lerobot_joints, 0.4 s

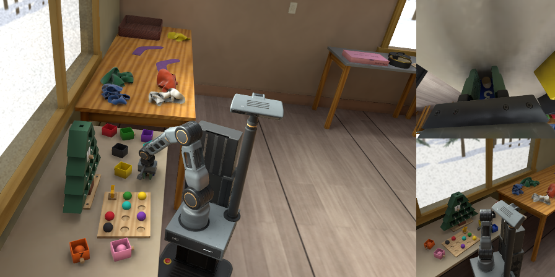R joints 109 12 126 -17 36 69, -94 -342 18, -20 -5 -98, 25 -97 0, 26. Torso joints 393. Base. Camera 1379 351 1261, -83 -22 -51, -32 94 13
{"j1.pos": 109.3, "j2.pos": 12.0, "j3.pos": 126.2, "j4.pos": -16.9, "j5.pos": 36.2, "j6.pos": 69.2, "grip.pos": 27, "t1.pos": 392.6, "forward.pos": 0.0, "left.pos": 0.0, "turn_left.pos": 0.0}

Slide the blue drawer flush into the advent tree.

{"j1.pos": 109.4, "j2.pos": 12.0, "j3.pos": 126.2, "j4.pos": -16.9, "j5.pos": 36.2, "j6.pos": 69.1, "grip.pos": 0, "t1.pos": 392.6, "forward.pos": 0.1, "left.pos": 0.0, "turn_left.pos": 0.0}
